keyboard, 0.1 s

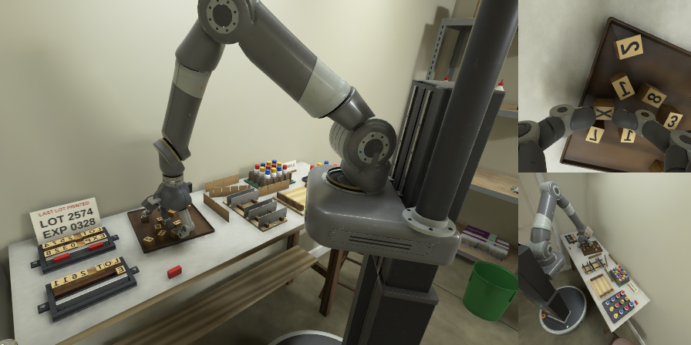R -239 541 761, -5 100 4, -78 -6 63, 18, tips 0 -22 158, 30 118 162, 0 19 160, -30 116 164. Base. Camera 571, 2 39 92, 100 -6 0

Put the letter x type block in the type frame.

> a1 r5 s1 x3
